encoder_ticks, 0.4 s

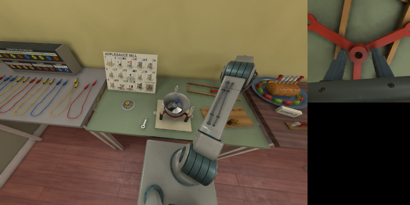R joints 22 56 -18 61 14 61 39, 637 -353 43, 2 -8 -100, -97 -24 0, 43. Torso joints 450. Base. Camera -4 158 652, 58 7 -81, 12 -99 0
2294,2688,1842,2744,2203,2744,2488,43,450,0,0,2048

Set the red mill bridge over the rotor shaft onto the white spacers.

2294,2692,1843,2749,2204,2735,2487,43,450,0,0,2048
